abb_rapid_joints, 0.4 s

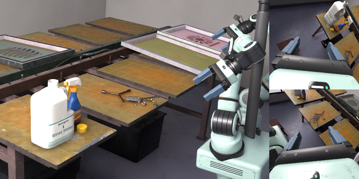R joints 3 -39 -12 109 26 75 87, 216 -246 344, 58 60 -55, 81 -48 34, 94. L joints 97 -47 -24 112 44 87 119, 0 418 341, 59 46 -67, 75 -62 23, 94. Torso joints 329. Camera -521 1709 868, 49 -78 -37, -82 -56 8
T_ROB_R: MoveAbsJ [2.6,-38.8,-12.2,108.9,26.3,75.1,86.7], vmax, fine, tool0;
T_ROB_R: g_MoveTo 94.0;
T_ROB_L: MoveAbsJ [96.8,-46.6,-24.0,111.6,43.6,86.8,119.5], vmax, fine, tool0;
T_ROB_L: g_MoveTo 94.0;
Set_torso [328.8];

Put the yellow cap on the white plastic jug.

T_ROB_R: MoveAbsJ [2.5,-38.9,-12.2,108.8,26.2,75.1,86.8], vmax, fine, tool0;
T_ROB_L: MoveAbsJ [98.2,-51.3,-13.1,122.8,49.9,76.0,117.5], vmax, fine, tool0;
T_ROB_L: g_MoveTo 86.0;
